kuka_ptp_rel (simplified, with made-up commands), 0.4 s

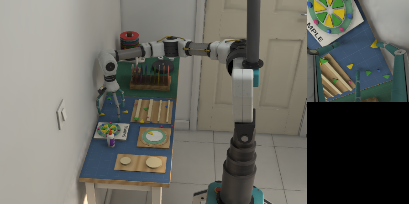R joints 83 26 -78 59 -102 92 -94, 679 -128 780, -4 0 -100, 59 -81 -2, 134, tips 0 -74 199, 63 37 200, -63 36 200. Torso joints 269. Base. Camera 109 1666 2099, 16 -81 -56, -98 -20 0

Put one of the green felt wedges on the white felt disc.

PTP_REL {A1 -0.48, A2 1.07, A3 -0.10, A4 2.30, A5 0.02, A6 -0.12, A7 1.21}
GRIP(133.9)
